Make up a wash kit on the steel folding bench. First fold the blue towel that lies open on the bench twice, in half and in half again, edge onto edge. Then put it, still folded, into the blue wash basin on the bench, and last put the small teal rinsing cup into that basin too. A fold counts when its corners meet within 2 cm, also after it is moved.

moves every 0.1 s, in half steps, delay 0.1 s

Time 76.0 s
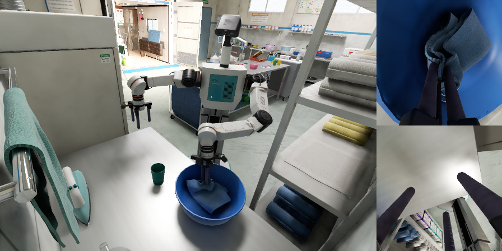C531 R433645495500600500411500546101e417608588 L532675409505595468515467407016e613621481

L504498502500500500490
hold
hold
L501498503500500500494
L503496503
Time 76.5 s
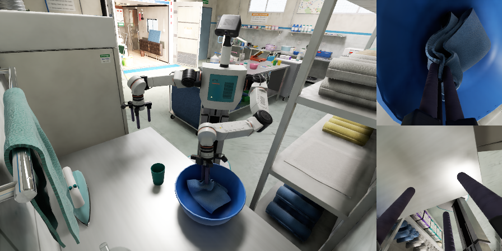C531 R433645495500600500411500546101e417608588 L532675409505595468515467407013e613621481

L502480505e493498501
L501464509500498500504e494492500
L502456512e495484496
L502452512e496480494
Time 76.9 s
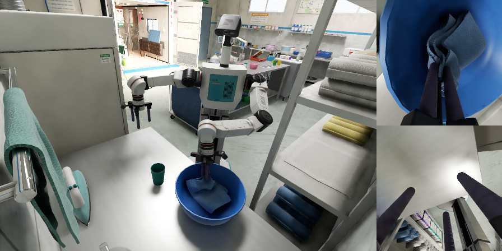C531 R433645495500600500411500546101e417608588 L532670410505594468515467407014e613621481

L500448511e495482496
L499448513500502500500e493482495
L497446512e492478494
L499444508498502499500e490474494
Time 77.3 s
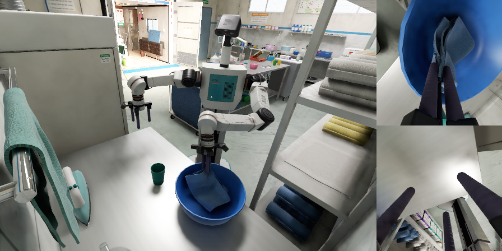C531 R433645495500600500411500546101e417608588 L532659412505594467514467407014e614617480

L498444510499504497500e489474495
L497444512e489472495
L496450514498502499500e489476495
L496454516498502499500e491476496
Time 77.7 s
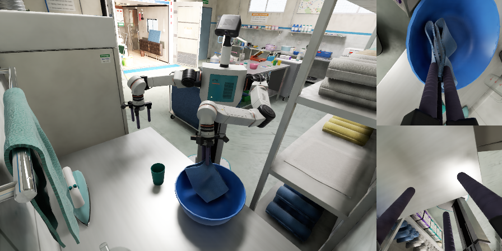C531 R433645495500600500411500546101e417608588 L531649413506594466512466407014e613611478

L494460519498504499500e494480498
L495466522e492488499
L496478524496500498500
L496490531494500498500
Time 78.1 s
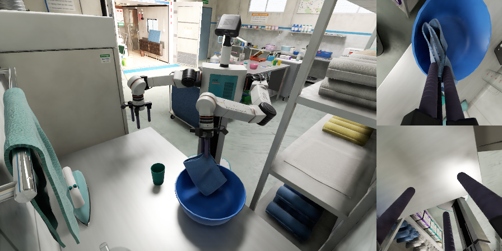C531 R433645495500600500411500546101e417608588 L529640417505593465510464407014e613608478

L498498532
L497500529496500498500
L497502529496500498500e495508502
L497502527496502498500
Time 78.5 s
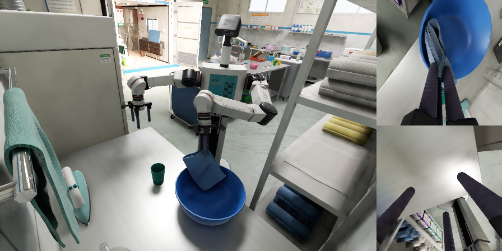C531 R433645495500600500411500546101e417608588 L528640423507592461510461409014e614607477

L499500517
hold
hold
hold
